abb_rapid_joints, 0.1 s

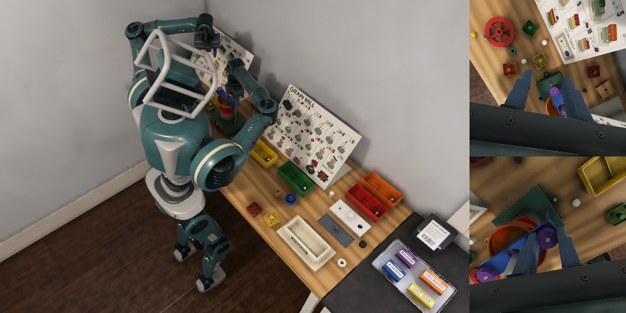R joints 89 -16 -91 62 -90 89 100, 427 162 204, 0 0 -100, -38 -93 0, 27. L joints 121 67 -101 113 -90 103 94, 427 356 363, 19 24 -95, 78 -62 0, 43. Torso joints 490. Base. Camera -333 -783 1371, 38 47 -79, 78 -63 0
T_ROB_R: MoveAbsJ [89.2,-15.5,-91.4,62.1,-90.1,88.6,99.8], vmax, fine, tool0;
T_ROB_R: g_MoveTo 26.7;
T_ROB_L: MoveAbsJ [121.1,66.6,-101.0,112.8,-90.2,103.5,94.3], vmax, fine, tool0;
T_ROB_L: g_MoveTo 43.2;
Set_torso [489.6];
Set_base [0.0,0.0,0.0];

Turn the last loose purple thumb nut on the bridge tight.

T_ROB_R: MoveAbsJ [88.9,-15.5,-91.1,62.1,-90.5,88.7,128.3], vmax, fine, tool0;
T_ROB_R: g_MoveTo 0.0;
T_ROB_L: MoveAbsJ [121.1,66.6,-100.9,112.7,-90.2,103.5,94.3], vmax, fine, tool0;
Set_base [0.0,-0.2,0.0];
